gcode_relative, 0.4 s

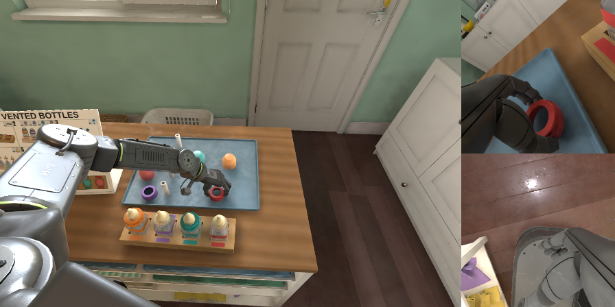R 181 -242 505, 47 69 -56, -40 -40 -83, 81, tips 13 -10 103, 18 89 104, 3 90 105, -11 90 102, -24 88 86. L 504 237 783, 0 0 -100, -51 86 0, 47, tips 13 -9 105, 20 -69 105, 5 -69 105, -8 -34 53, -17 -33 47. Base. Head 22 48. Camera 126 30 1469, 62 25 -74, 38 -93 0

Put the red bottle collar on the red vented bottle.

T2 G91 G1 X-36.4 Y0.1 Z73.8 A0.2 B-0.1 C6.9 S31.8
T2 M100 (ring) 0.1 0.0 -2.1
T2 M100 (little) -0.5 0.2 -2.1
